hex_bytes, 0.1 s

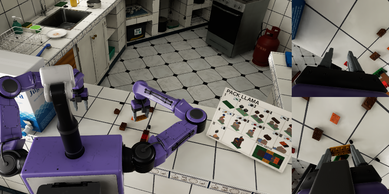R -15 982 987, 0 100 1, 92 -1 40, 63. L -349 942 1016, 0 100 0, 99 0 14, 45. Base. Camera 1084, 1 65 76, 100 -2 0

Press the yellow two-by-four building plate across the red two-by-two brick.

74B7F67D88008008E26FA800800800800800800845800800800
